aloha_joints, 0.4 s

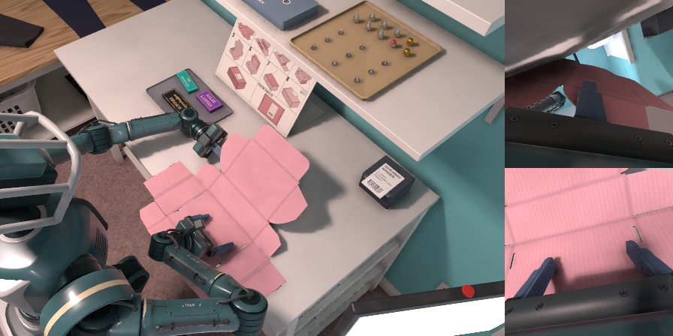R joints 71 32 -111 130 5 -94 108, 418 -87 818, 81 1 -58, 1 -100 0, 110. L joints 51 26 -50 52 136 -69 49, 583 73 863, 7 -99 -13, 80 -2 60, 0. Torso joints 331. Base. Camera 138 -610 1965, 36 45 -81, 79 -62 0
[0.894, 0.447, -0.878, 0.916, 2.365, -1.200, 0.852, 0.00, 1.243, 0.554, -1.934, 2.265, 0.092, -1.638, 1.878, 1.00, 0.331, 0.000, 0.000, 0.000]

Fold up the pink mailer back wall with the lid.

[0.825, 0.492, -0.831, 1.075, 2.330, -1.202, 0.646, 0.00, 1.213, 0.521, -2.015, 2.241, -0.054, -1.693, 1.937, 1.00, 0.330, 0.000, 0.000, 0.000]
